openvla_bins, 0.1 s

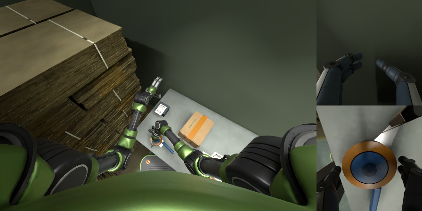R -16 311 964, 0 50 87, 57 -71 41, 126, tips 0 -73 146, 12 71 146, -12 72 147. L 9 -185 803, 52 -77 37, -11 37 92, 30, tips 0 24 145, 12 -23 146, -12 -23 147. Base. Head 0 60. Camera 1038, 0 -50 -87

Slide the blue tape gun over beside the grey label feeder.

128 128 128 128 128 128 216 128 131 128 128 125 128 128 125 128 128 128 128 128 128 128 61 128 128 128 128 128 128 128 128 128 128 128 128 128 128
